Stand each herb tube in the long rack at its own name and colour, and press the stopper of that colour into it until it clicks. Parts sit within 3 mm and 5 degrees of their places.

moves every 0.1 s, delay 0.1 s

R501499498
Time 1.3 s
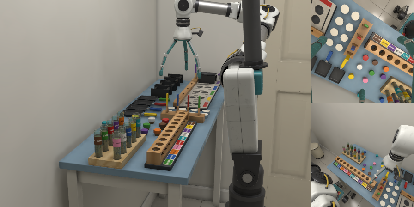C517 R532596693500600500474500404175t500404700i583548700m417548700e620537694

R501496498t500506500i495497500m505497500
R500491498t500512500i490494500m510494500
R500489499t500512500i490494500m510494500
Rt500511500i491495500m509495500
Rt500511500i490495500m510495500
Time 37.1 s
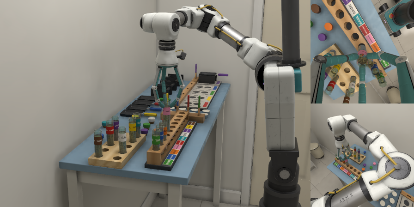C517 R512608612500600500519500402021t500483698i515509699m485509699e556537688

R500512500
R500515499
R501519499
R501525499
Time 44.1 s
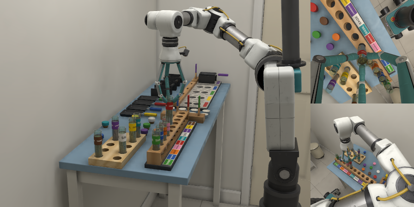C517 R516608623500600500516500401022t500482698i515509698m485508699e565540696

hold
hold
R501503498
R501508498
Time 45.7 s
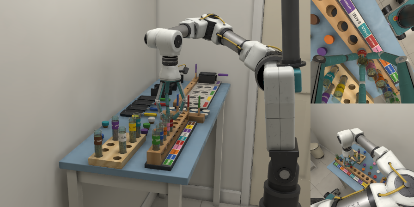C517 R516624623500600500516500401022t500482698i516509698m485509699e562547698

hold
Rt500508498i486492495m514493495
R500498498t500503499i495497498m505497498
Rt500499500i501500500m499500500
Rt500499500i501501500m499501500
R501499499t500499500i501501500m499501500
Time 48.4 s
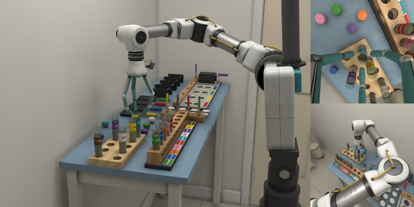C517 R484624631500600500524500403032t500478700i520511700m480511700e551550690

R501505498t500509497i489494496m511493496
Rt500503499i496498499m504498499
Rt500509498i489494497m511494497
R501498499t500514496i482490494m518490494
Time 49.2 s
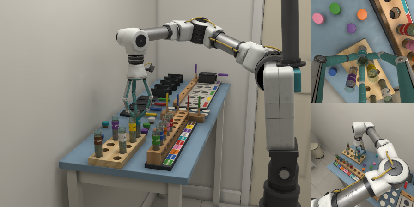C517 R484621631500600500524500403021t500483699i515509699m485509699e551548690

R509438499
R515436500500501500500
R524439501
R535445501501502500500
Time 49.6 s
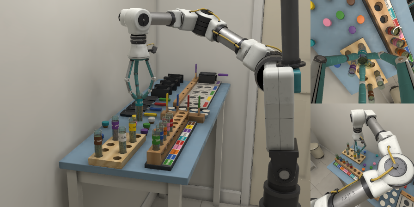C517 R488600631500600500523500403021t500483699i515509699m485509699e556539689

R547460501
R556477503
R561497504500501499500e539503527
R559512504500502499500e538508527
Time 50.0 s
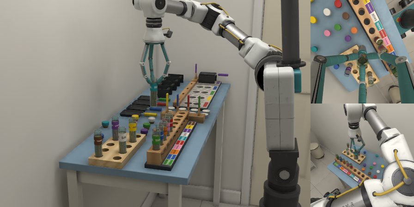C517 R506590633499600501522501402021t500483699i515509699m485509699e567536695

R546530502
R530543500500502499500
R515543499
R506533499
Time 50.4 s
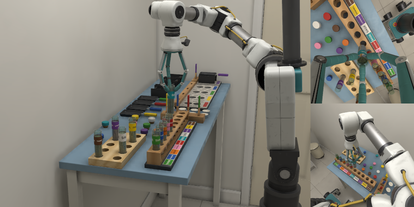C517 R518603634500600500520500402021t500483699i515509699m485509699e574541702

R502518498
R501508498500501500500
hold
hold
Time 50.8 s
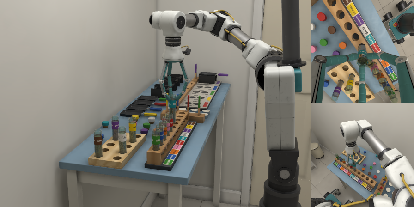C517 R519608634500600500519500402021t500483699i515509699m485509699e573543703

hold
R500503499
R500507499
R500511499
R501514499
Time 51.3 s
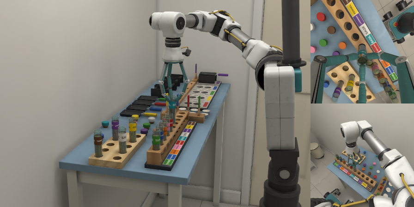C517 R519610634500600500519500402021t500483699i515509699m485509699e573544703

R501519499
R501524499
R501526498
R500524499e500510503
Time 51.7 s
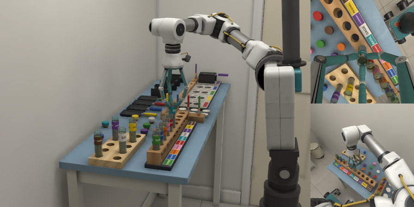C517 R519617634500600500519500402021t500483699i515509699m485509699e572548704

R501518498e501506502
R501512499
hold
hold
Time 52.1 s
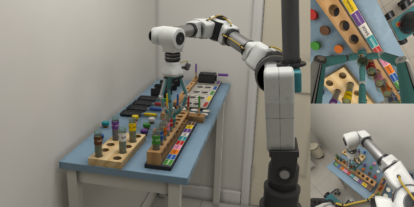C517 R519623634500600500519500402021t500483699i515509699m485509699e572549704

hold
Rt500511496i484492494m516491494
Rt500504499i495497498m505497498
Rt500499500i501500500m499500500
Rt500499500i501500500m499501500
Rt500498500i501501500m499501500
R500497498t500498500i502501500m498501500
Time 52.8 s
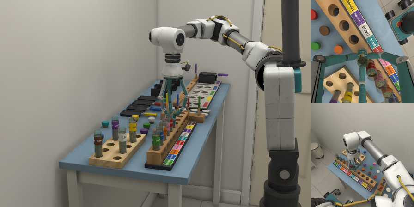C517 R519623634500600500519500402026t500481699i517510699m483510699e572549704

R500491498t500494500i505503500m495503500
R499483497t500489500i509505500m490505500
R491474490500499500500i508504500
R481470481
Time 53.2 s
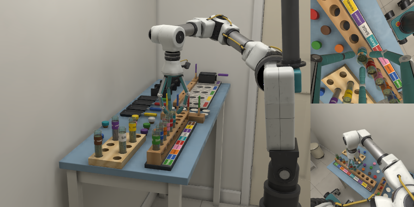C517 R518619633500600500519500402046t500470699i525515699m474515699e572547703

R469475469t500499500
R460484462500499500500
R456493458t500500501e455488463
R454497457500498501500e456491461
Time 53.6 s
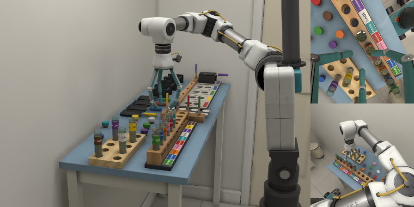C517 R503613620501600500520500402049t500469699i527515699m473515699e558542693

R454499456
R454500456
R454501457500499501500
R454502457500499501500
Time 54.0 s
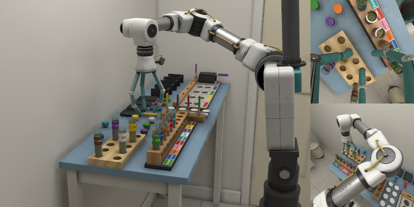C517 R487613605501600500522500402049t500469700i527515699m473515699e543540677

R456506458500498501500
R459510461
R469514470
R481515481500499501500
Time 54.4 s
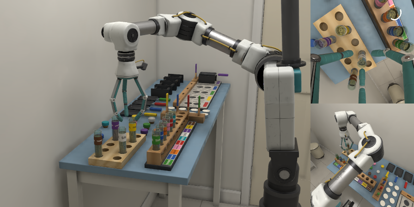C517 R475616594501600500523500403049t500469700i527515699m473515699e532543662

R492510491
R498505497
hold
hold
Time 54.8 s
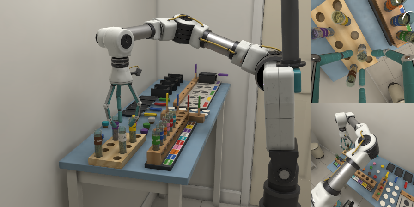C517 R473619592500600500524500403049t500469700i527515699m473515699e530545660

hold
R500511499t500506500i496498500m504498500
R500522499t500512500i491495500m509495500
R501523499t500513499i490494500m510494500
R501514498t500506499i492495500m508495500
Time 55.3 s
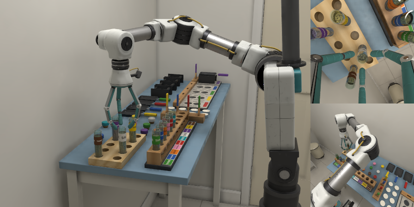C517 R472624592500600500524500403033t500478700i521512699m479512699e530547660

R501505498t500503500i496498500m504498500
R501501498t500503499i497499499m503499499
Rt500510497i490495496m510495496
R501499499t500515495i482490493m518490493
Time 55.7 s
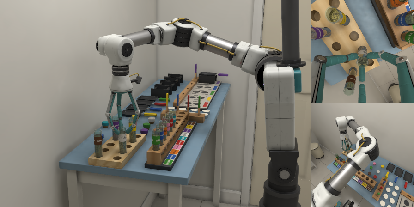C517 R472626592500600500524500403024t500483699i516510699m484510699e529548660

R501491499t500515495i481488492m519488492
R501480499
R502463500
R505449502
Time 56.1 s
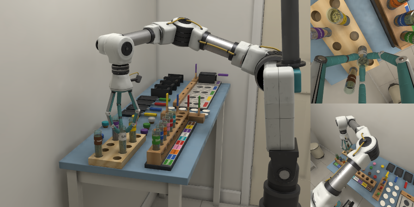C517 R472622592500600500524500403022t500484698i515509698m484509699e530545660

R511442509
R518442517
R528449527500501500500e527477527
R535458535e532481535
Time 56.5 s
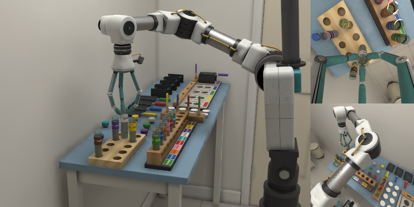C517 R476604596500600500524500403022t500484698i515509698m484509699e536537664

R541467540e536487541
R543475543500501499500e538493543
R545481545500501499500e541497544
R545486546
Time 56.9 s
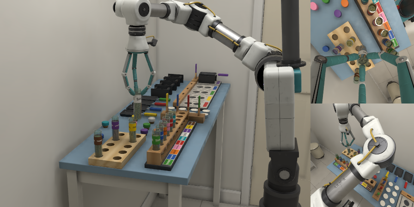C517 R490593610499600500523500403022t500484698i515509698m484509699e550533679

R546490546
R547493546501501499500
R547495546
R546497545
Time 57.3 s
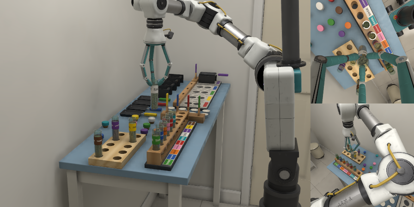C517 R505590627499600500522500402022t500484698i515509698m484509699e565535694

R543504542500501499500
R538514537
R527531526500502499500e535524525
R516544515e523523518
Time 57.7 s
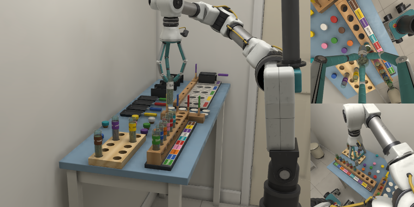C517 R519592642499600500521500402022t500484698i515509698m484509699e580542705

R507544505
R502535500501501500500
R501519498
R501508498
